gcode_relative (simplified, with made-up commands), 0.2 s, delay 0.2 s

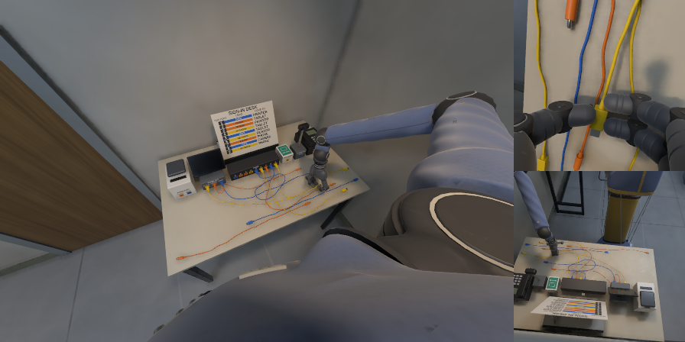R 511 -596 31, -20 -7 -98, 96 19 -21, 8, tips 0 -15 158, 15 14 160, -15 16 161. Base. Camera 125 -39 937, 57 -23 -79, -38 -92 0

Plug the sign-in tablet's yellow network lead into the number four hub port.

G91 G1 X-0.2 Y-0.2 Z0.6 A0.0 B0.0 C0.0 S0.0
M100 (thumb) 0.0 1.0 -1.0
M100 (index) 0.0 -1.3 -1.0
